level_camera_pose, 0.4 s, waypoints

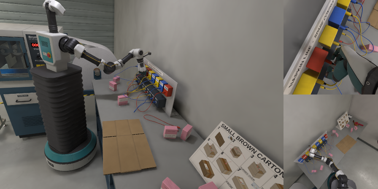R 76 548 1500, 14 79 60, 30 54 -79, 13, tips 17 27 106, 17 67 107, 6 43 74, -10 40 65, -21 39 58. Base. Camera 764, 4 47 88, 100 -9 0
R519637625514579560530554421013t500500500i500500500m500500500r500500500l500500500 B500500500

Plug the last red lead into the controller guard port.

R509629617519587545563524426014i499500500l501499499
